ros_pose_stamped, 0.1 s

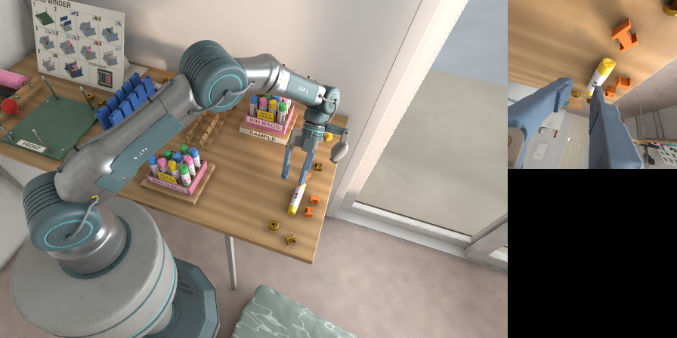R 418 -430 68, -61 -1 -79, 1 -100 0, 34. Base. Camera -125 -458 827, 57 18 -80, 33 -94 2
pose: {position: {x: 0.4179, y: -0.4301, z: 0.0679}, orientation: {x: 0.946, y: 0.006, z: -0.323, w: 0.001}}
gripper: {position: 0.0338}
base: {forward: 0.0000, left: 0.0000, turn_left: 0.000}

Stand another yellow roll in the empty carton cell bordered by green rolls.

pose: {position: {x: 0.4231, y: -0.4547, z: 0.0583}, orientation: {x: 0.947, y: -0.018, z: -0.320, w: -0.008}}
base: {forward: 0.0002, left: -0.0001, turn_left: 0.000}
